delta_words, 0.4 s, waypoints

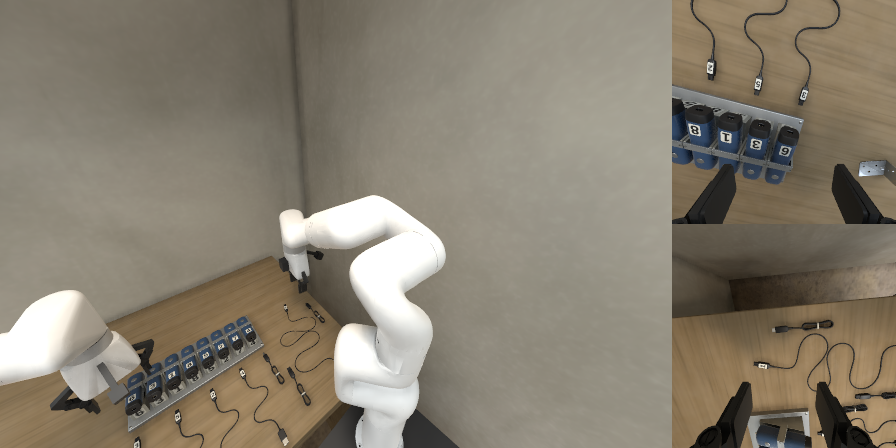R -140 578 628, 0 100 -1, 57 0 -82, 63. L -508 591 287, 0 100 0, -57 0 -82, 89. Camera 735, 0 47 88, 100 0 0

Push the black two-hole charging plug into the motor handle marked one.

R left 37 down 45 away 3 ccw 49 close 34 L left 73 near 74 ccw 6
